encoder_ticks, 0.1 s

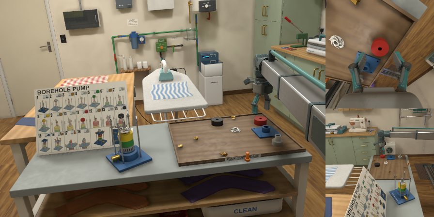R joints 11 91 250 250 0 -91 -38, 994 -176 80, 1 0 -100, 46 -89 0, 71. Torso joints 663. Camera -205 356 581, 94 -5 -35, -9 -99 -8
2169,3082,250,250,2050,1017,1616,71,663

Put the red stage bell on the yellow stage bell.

2169,3072,250,250,2050,1027,1616,71,663
